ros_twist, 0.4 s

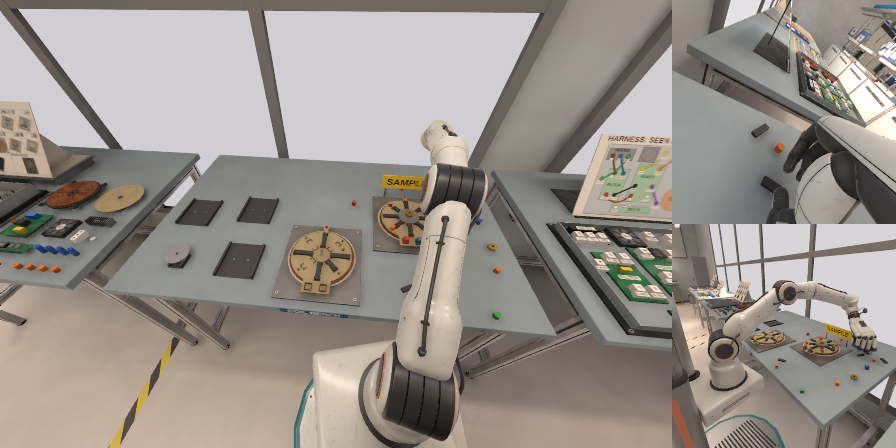R 643 -418 26, 0 0 -100, -51 -86 0, 12, tips 24 43 154, 25 91 156, 9 62 105, -14 57 94, -30 55 85. Base. Head -8 47. Camera 21 144 631, 68 -9 -73, -14 -99 0

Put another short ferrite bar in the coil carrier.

twist: {linear: {x: -0.002, y: -0.001, z: -0.019}, angular: {x: 0.00, y: -0.02, z: -0.02}}
gripper: {position: 0.012}
thumb: {thumb_x: 0.000, thumb_y: 0.000, thumb_z: 0.000}
index: {index_x: 0.000, index_y: 0.000, index_z: 0.000}
middle: {middle_x: 0.000, middle_y: 0.000, middle_z: 0.000}
ring: {ring_x: 0.000, ring_y: 0.000, ring_z: 0.000}
little: {little_x: 0.000, little_y: 0.000, little_z: 0.000}
cmd_vel: {linear: {x: 0.000, y: 0.000}, angular: {z: 0.000}}
head: {pan: 0.00, tilt: 0.00}
